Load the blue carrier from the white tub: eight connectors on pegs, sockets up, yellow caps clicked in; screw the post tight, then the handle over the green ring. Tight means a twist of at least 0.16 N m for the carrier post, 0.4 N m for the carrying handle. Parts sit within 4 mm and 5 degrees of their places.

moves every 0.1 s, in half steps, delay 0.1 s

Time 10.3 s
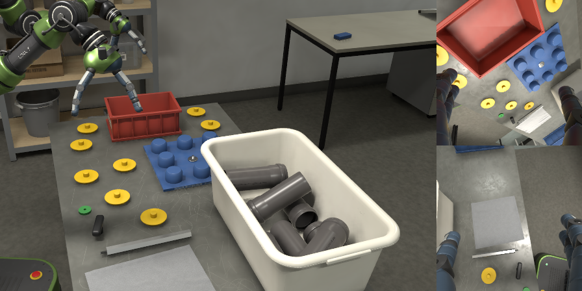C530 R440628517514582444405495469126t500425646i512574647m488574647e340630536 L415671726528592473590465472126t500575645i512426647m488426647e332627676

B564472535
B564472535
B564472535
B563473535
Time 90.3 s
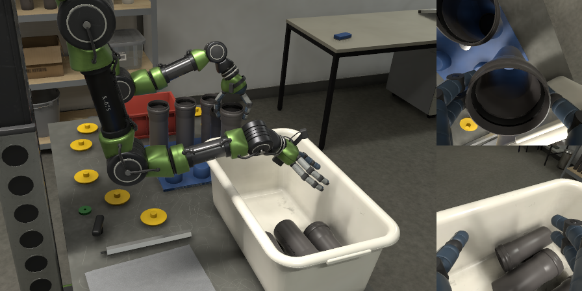C530 R576691545579558482488487402108t500437646i512562646m488562647e447665518 L517695647500600501596500473075t500546645i512454647m488454647e420661627

R501528476520538529500
R501528476522538528500
R500526478522540528500
R498526479522540528500
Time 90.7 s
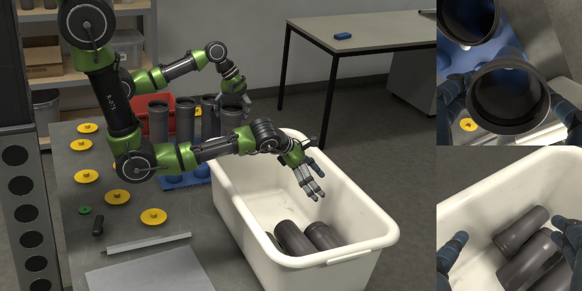C530 R577696541564573475469495405108t500437646i512562646m488562647e452664519 L517695647500600501596500473075t500546645i512454647m488454647e420661627

R498526479520540529500
R498528477520540529500
R497528480520540529500
R497528480519540527500
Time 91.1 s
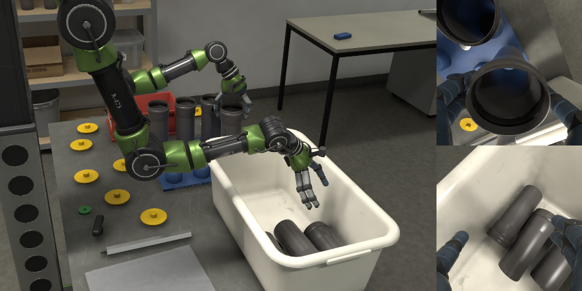C530 R576701538548583472452498412108t500437646i512562646m488562647e457663520 L517695647500600501596500473075t500546645i512454647m488454647e420662627

R495528481519540527500
R495526482516538526500
R494524485515534522500
R495520487511528517500
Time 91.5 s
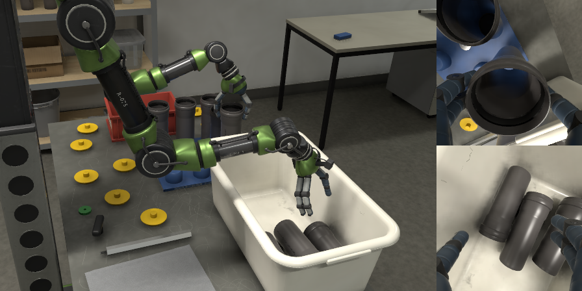C530 R575706535526593473432498427108t500437646i512562646m488562647e464660521 L517695647500600501596500473075t500546645i512454647m488454647e420662627

R495514491507518512500
hold
hold
hold
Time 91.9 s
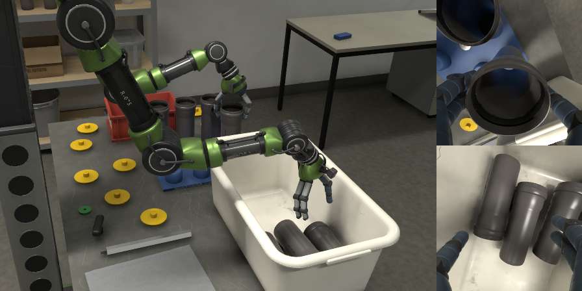C530 R575709533517595474425496434108t500437646i512562646m488562647e467659521 L517695647500600501596500473075t500546645i512454647m488454647e420662627

hold
R495500504498492501500t500502500i500498500m500498500 L498512501499500503500
R491502505493482503500t500512502i500491502m500491502 L498526501497498503500
R487504511489470504500t500503501i500497501m500497501 L498536501
R483506513484462508500t500512501i500490501m500490501 L498542501
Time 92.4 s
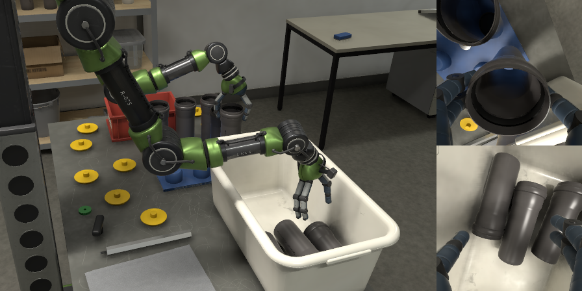C530 R574709534517595474427494431103t500440646i512559647m488560647e467659521 L517696647499600500596501473075t500546645i512454647m488454647e420661627

R480506516482456509500t500497499i500502499m500501499 L497544499
R480508514482454509500t500504500i500497500m500498500 L497546499
R480508514482454509500t500494499i500505499m500504499 L497546499
R480510514482454509500m500503499 L497542499
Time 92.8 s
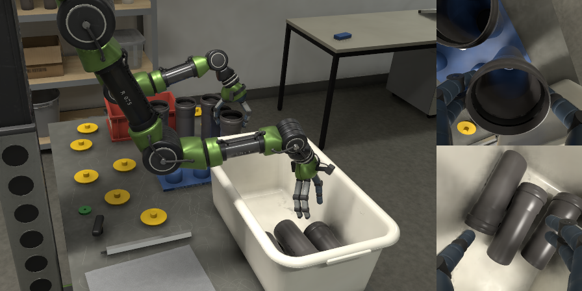C530 R572710536519593469445484418093t500445646i512555647m488555647e466659522 L517703648499600499597501474075t500546645i512454647m488454647e419662627

R480510516483452511500 L497530499
R480510514483452511500
R482508513483452511500
R481508512483452511500
